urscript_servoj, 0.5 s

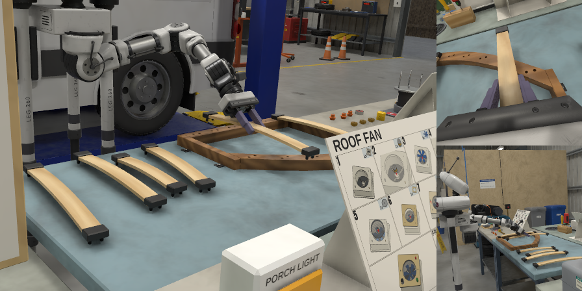R joints -87 105 97 112 114 32 -45, 811 239 91, 80 0 -60, -1 -100 -1, 38. Torso joints 542. Base. Camera 1738 -782 479, -69 65 -31, 67 74 6
servoj([-1.5206, 1.8294, 1.6862, 1.9585, 1.9865, 0.5660, -0.7767])
rq_move(168)
set_torso([0.542])
set_base([0.000, 0.000, 0.0000])

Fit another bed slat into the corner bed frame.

servoj([-1.5591, 1.7708, 1.6983, 1.6427, 1.4715, 0.5035, -0.1064])
rq_move(255)
